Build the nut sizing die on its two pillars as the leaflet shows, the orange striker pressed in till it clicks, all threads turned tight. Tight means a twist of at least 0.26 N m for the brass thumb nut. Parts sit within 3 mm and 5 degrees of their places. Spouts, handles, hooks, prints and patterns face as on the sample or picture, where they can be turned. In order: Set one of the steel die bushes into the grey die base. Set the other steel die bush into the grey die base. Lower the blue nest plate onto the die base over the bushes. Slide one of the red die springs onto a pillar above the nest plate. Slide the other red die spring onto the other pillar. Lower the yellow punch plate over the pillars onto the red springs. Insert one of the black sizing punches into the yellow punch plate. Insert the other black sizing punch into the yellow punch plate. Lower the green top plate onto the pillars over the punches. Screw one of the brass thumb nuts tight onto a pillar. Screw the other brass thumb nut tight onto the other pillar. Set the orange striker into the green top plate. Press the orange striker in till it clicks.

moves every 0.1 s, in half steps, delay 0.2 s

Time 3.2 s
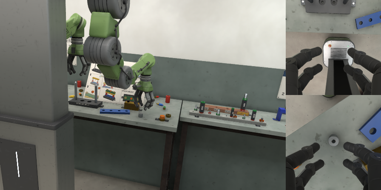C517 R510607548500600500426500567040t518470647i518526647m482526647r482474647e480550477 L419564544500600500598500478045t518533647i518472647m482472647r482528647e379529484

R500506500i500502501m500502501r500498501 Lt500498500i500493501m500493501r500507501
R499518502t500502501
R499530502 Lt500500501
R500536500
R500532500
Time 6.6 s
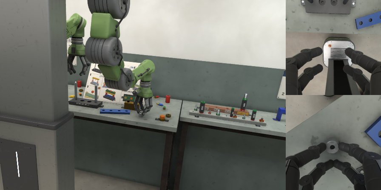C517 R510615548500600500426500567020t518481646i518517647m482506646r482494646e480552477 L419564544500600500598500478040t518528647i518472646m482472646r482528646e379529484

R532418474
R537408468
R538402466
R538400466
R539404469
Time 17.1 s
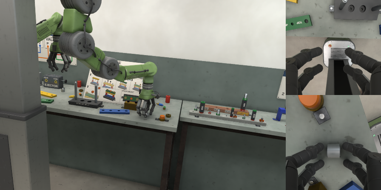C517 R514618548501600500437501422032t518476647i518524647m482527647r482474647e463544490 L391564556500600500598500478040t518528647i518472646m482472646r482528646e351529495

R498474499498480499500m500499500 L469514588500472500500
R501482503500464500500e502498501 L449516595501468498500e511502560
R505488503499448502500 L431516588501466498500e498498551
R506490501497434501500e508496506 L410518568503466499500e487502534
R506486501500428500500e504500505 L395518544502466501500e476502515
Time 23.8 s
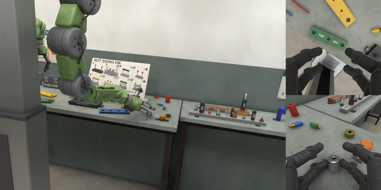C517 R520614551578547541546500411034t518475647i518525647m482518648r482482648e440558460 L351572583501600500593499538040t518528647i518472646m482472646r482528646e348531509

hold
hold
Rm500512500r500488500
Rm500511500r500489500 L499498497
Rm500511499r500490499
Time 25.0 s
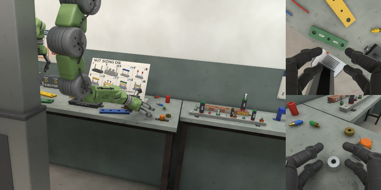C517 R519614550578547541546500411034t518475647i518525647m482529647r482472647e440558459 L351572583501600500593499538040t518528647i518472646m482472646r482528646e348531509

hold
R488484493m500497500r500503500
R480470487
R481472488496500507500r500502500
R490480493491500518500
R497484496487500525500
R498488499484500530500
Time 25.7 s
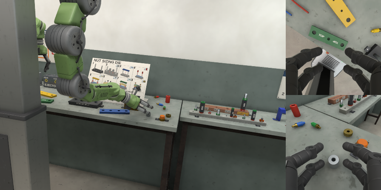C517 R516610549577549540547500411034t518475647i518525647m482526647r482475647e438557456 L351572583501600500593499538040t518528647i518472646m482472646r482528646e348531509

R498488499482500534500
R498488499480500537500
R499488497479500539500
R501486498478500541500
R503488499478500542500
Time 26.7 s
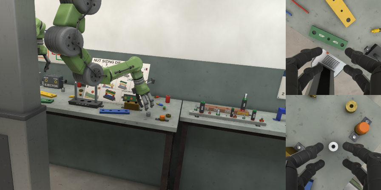C517 R514606548530594516547500412034t518475647i518525647m482525647r482475647e450548476 L351572583501600500593499538040t518528647i518472646m482472646r482528646e348531509

R501494498483500527500
R501494498487500525500
R501496498
hold
hold
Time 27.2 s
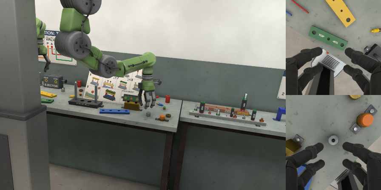C517 R514605548503600501547500412034t518475647i518525647m482525647r482475647e462542489 L351572583501600500593499538040t518528647i518472646m482472646r482528646e348531509

R498498499500500500500
R498498499
hold
R499498497
R499498497500502500500
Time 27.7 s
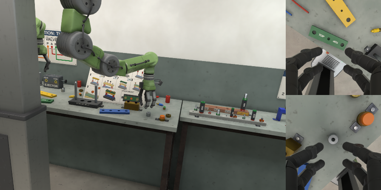C517 R514605548501600500547500412034t518475647i518525647m482525647r482475647e463541490 L351572583501600500593499538040t518528647i518472646m482472646r482528646e348531509

R499504497
R498514499
R498512499
hold
hold
hold
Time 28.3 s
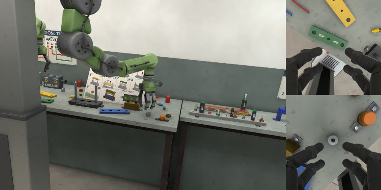C517 R514607548501600500546500411034t518475647i518525647m482525647r482475647e463542490 L351572583501600500593499538040t518528647i518472646m482472646r482528646e348531509

R499512497
R497528496
R497536496
R498534499
R500528500
R501520498
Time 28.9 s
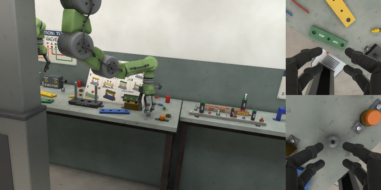C517 R514612548500600500546499411034t518475647i518525647m482525647r482475647e463543490 L351572583501600500593499538040t518528647i518472646m482472646r482528646e348531509

R499510497
hold
hold
hold
Rt500506500i500494500m500494500r500505500
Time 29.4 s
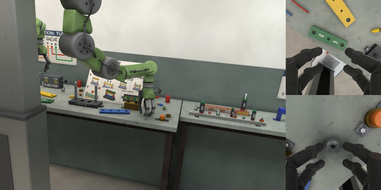C517 R514616548500600500546500411034t518475647i518525647m482525647r482475647e463544490 L351572583501600500593499538040t518528647i518472646m482472646r482528646e348531509

hold
R500498500500498500500t500506500m500494500r500505500
Rt500506500i500494500m500494500r500505500
Rt500500499i500499500m500494500r500505500
Rm500494499r500505500
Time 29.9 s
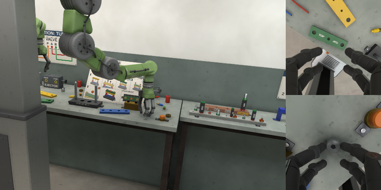C517 R514616548501600500547500412024t518480647i518520647m482520647r482479647e464544490 L351572583501600500593499538040t518528647i518472646m482472646r482528646e348531509

Rt500499499i500499499m500494499r500505500
Rm500494500r500505500
Rm500495500r500505500
Rm500495500r500505500
Rm500494500r500505500
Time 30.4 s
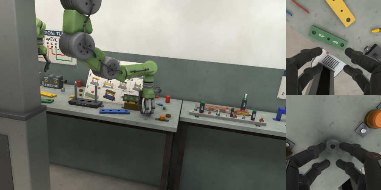C517 R514616548500600500547500412024t518479647i518520647m482511647r482486647e464544490 L351572583501600500593499538040t518528647i518472646m482472646r482528646e348531509

Rm500495500r500505500
Rr500506500
R498496499t500502499i500496498m500497498r500503498
R494486499t500506498i500490497m500492496r500508496
R486472501500502500500t500510497i500485495m500486493r500513493
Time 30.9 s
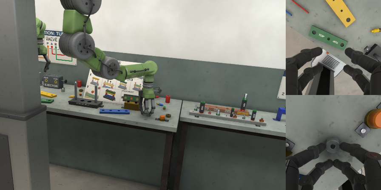C517 R514616548500600500547500412024t518479647i518520647m482506647r482492647e464544490 L351572583501600500593499538040t518528647i518472646m482472646r482528646e348531509

R461454509t500511497i500485495m500486493r500514493
R436438518t500511496m500486493
R416424526500502500500
R408416528
R403414530499502502500
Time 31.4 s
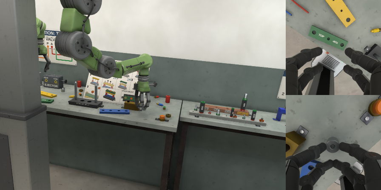C517 R505606551501600500546500411020t518481646i518517646m482504646r482493646e460543489 L352572583501600500593499538040t518528647i518472646m482472646r482528646e348531509

R403416530499502502500
R400422531499504502500
R396426533
R389434534501502503500
R386444535501502503500
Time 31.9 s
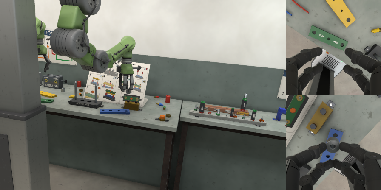C517 R480585559501600500544499410020t518481646i518518646m482504646r482493646e452538488 L351572583501600499593499538040t518528647i518472646m482472646r482528646e348531509

R382456535499504502500
R378466537
R377482536
R378494537501502503500
R381506537
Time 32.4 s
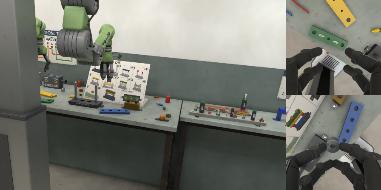C517 R450573569501600500542499409020t518481646i518518646m482504646r482493646e446532494 L351572583501600500593499538040t518528647i518472646m482472646r482528646e348531509

R389514534
R417522524
R451526512
R479518505502502501500
R496506500
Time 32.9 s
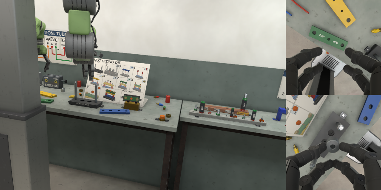C517 R423577577501600499541499409020t518481646i518518646m482504646r482493646e437533504 L351573583501600500593499538040t518528647i518472646m482472646r482528646e348531509

hold
hold
hold
hold
R501500498
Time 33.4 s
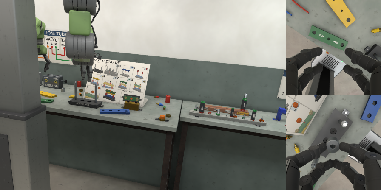C517 R422578578500600500540500408020t518481646i518518646m482504646r482493646e436534504 L351572583501600500593499538040t518528647i518472646m482472646r482528646e348531509

hold
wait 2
R502516496
R502538496
R502564496
R501578498
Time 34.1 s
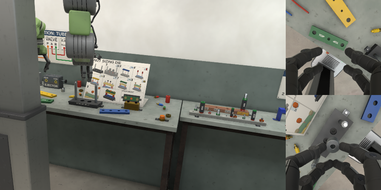C517 R422580578500600500540500408020t518481646i518518646m482504646r482493646e436535504 L351572583501600500593499538040t518528647i518472646m482472646r482528646e348531509

R499584497
R499574497
R499554497
R501532498
hold
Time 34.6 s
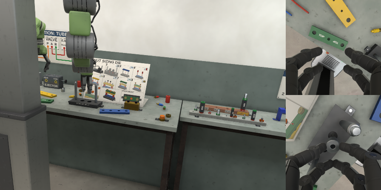C517 R422599577501600499540499408020t518481646i518518646m482504646r482493646e436543502 L351572583501600500593499538040t518528647i518472646m482472646r482528646e348531509

R502502496
hold
hold
R501516498
R501532498
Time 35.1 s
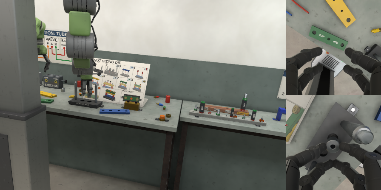C517 R422604577500600500540500408020t518481646i518518646m482504646r482493646e437545502 L351572583501600500593499538040t518528647i518472646m482472646r482528646e348531509

R500536496
R501526498502500501500
R501520498
R501514498
R499512497
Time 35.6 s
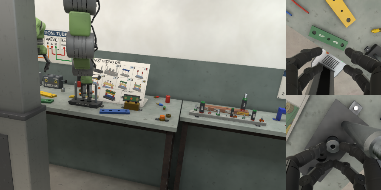C517 R422610577500600500540500408020t518481646i518518646m482504646r482493646e437547502 L351572583501600499593499538040t518528647i518472646m482472646r482528646e348531509

R499510497
R501506498
hold
R501498498
hold
